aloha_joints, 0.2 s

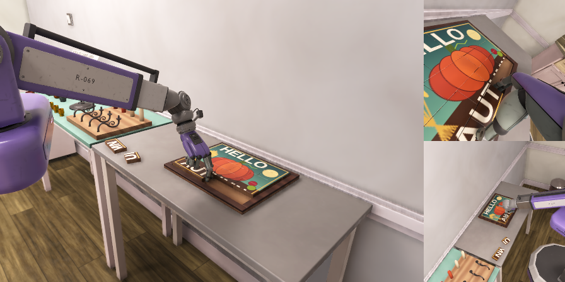R joints -32 68 92 -29 -75 111, 548 211 763, -3 15 -99, 35 -92 -15, 92, tips 15 -6 122, 24 100 120, 7 101 123, -8 29 71, -17 31 61. Torso joints 692. Base. Camera 230 -632 1258, 36 84 -40, 92 -39 2
[-0.553, 1.187, 0.092, -0.509, -1.306, 1.935, 0.98, 0.015, -0.006, 0.122, 0.024, 0.100, 0.120, 0.007, 0.101, 0.123, -0.008, 0.029, 0.071, -0.017, 0.031, 0.061, 0.692, 0.000, 0.000, 0.000]

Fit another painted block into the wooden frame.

[-0.545, 1.187, 0.091, -0.510, -1.303, 1.928, 0.98, 0.015, -0.006, 0.122, 0.024, 0.099, 0.120, 0.007, 0.100, 0.123, -0.008, 0.030, 0.072, -0.017, 0.031, 0.064, 0.692, 0.000, 0.000, 0.000]
